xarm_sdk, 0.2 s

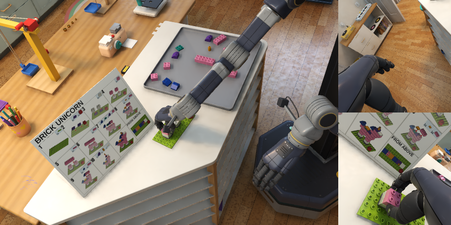R 655 -208 46, 1 -1 -100, 42 -91 1, 26, tips 15 29 123, 23 69 125, 6 70 124, -10 43 56, -22 42 51. L 515 233 236, 0 0 -100, -100 0 0, 96, tips 15 12 123, 21 -106 124, 4 -106 125, -13 -107 122, -28 -104 102. Base. Camera 909 553 1139, -22 -59 -78, -86 49 -14
right.set_servo_cartesian([655.5, -208.4, 46.4, 179.5, -0.4, 24.8])
right.set_gripper_position(227)
right.move_thumb(14.6, 28.6, 123.4)
right.move_index(22.9, 68.8, 124.9)
right.move_middle(6.1, 69.6, 124.3)
right.move_ring(-10.2, 42.7, 56.0)
right.move_little(-21.9, 41.8, 51.2)
left.set_servo_cartesian([514.7, 232.7, 235.5, 180.0, -0.1, -90.0])
left.set_gripper_position(850)
left.move_thumb(15.1, 12.0, 123.1)
left.move_index(21.1, -105.7, 124.2)
left.move_middle(4.0, -106.2, 125.3)
left.move_ring(-12.5, -106.9, 121.5)
left.move_little(-28.1, -104.4, 102.2)
base.move(0.0, 0.0, 0.0)

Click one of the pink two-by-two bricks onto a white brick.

right.set_servo_cartesian([654.6, -208.9, 40.9, 179.9, 0.1, 24.7])
right.set_gripper_position(97)
right.move_thumb(16.7, 42.6, 119.4)
right.move_index(22.9, 61.8, 122.9)
right.move_middle(6.1, 63.6, 122.3)
right.move_ring(-10.6, 42.2, 56.5)
right.move_little(-21.2, 40.9, 51.9)
left.set_servo_cartesian([516.3, 232.2, 235.0, 180.0, 0.0, -90.0])
base.move(0.1, 0.0, 0.0)
